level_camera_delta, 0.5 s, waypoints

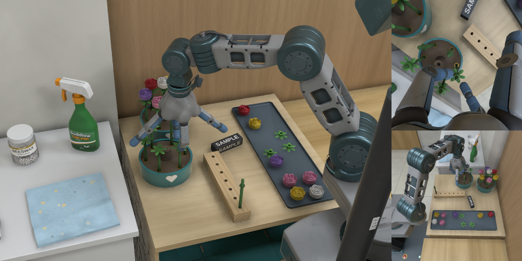R -27 906 1071, 0 100 0, 25 0 -97, 28, tips 0 -24 158, 124 0 138, 0 23 158, -124 0 138. Base. Camera 1059, 1 63 78, 100 -2 0

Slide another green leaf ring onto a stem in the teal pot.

R540475525499518499501t500500500i499500500m500500499r499500500 B500500500
